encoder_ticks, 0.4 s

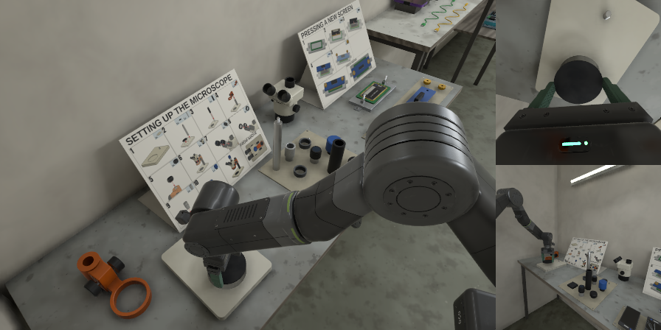R joints -4 60 64 0 56 1, 684 -20 844, 0 0 -100, 6 -100 0, 92. Torso joints 472. Base. Camera 486 311 1564, 26 -65 -72, -94 -34 -3
2001,2732,2772,2049,2688,2055,92,472,0,0,2048

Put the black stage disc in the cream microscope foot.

2003,2732,2772,2047,2689,2057,82,472,0,0,2048
